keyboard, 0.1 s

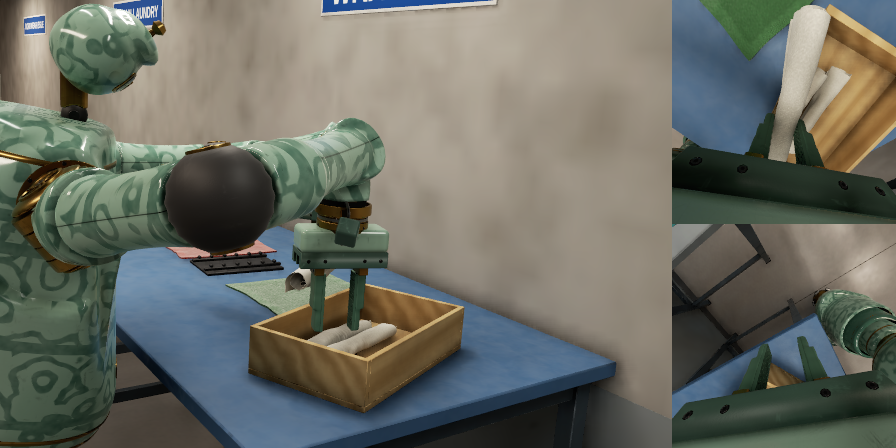R 18 297 872, -1 100 0, -96 0 -28, 36. L 1 329 1319, 0 100 -1, 93 0 -36, 26. Base. Camera 496, 1 20 98, 100 -6 0

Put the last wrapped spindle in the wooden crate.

L> d17 f1 s16 e2 x26
